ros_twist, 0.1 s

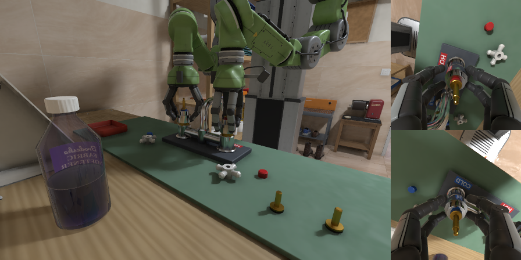R 488 -76 94, 0 0 -100, -50 87 0, 40, tips 19 -28 146, 18 28 147, -18 28 146, -18 -28 146. L 490 84 95, 0 0 -100, 96 27 0, 40, tips 18 28 146, 18 -28 146, -18 -28 146, -18 28 146. Base. Camera 911 328 228, -73 -62 -30, -65 76 0

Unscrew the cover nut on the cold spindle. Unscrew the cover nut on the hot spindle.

right_twist: {linear: {x: 0.000, y: 0.000, z: 0.000}, angular: {x: 0.00, y: 0.00, z: -2.25}}
right_gripper: {position: 0.040}
right_thumb: {thumb_x: 0.000, thumb_y: 0.000, thumb_z: 0.000}
right_index: {index_x: 0.000, index_y: 0.000, index_z: 0.000}
right_middle: {middle_x: 0.000, middle_y: 0.000, middle_z: 0.000}
right_ring: {ring_x: 0.000, ring_y: 0.000, ring_z: 0.000}
left_twist: {linear: {x: -0.002, y: 0.004, z: 0.002}, angular: {x: 0.00, y: 0.01, z: -2.25}}
left_gripper: {position: 0.039}
left_thumb: {thumb_x: 0.000, thumb_y: 0.000, thumb_z: 0.000}
left_index: {index_x: 0.000, index_y: 0.000, index_z: 0.000}
left_middle: {middle_x: 0.000, middle_y: 0.000, middle_z: 0.000}
left_ring: {ring_x: 0.000, ring_y: 0.000, ring_z: 0.000}
cmd_vel: {linear: {x: 0.000, y: 0.000}, angular: {z: 0.00}}
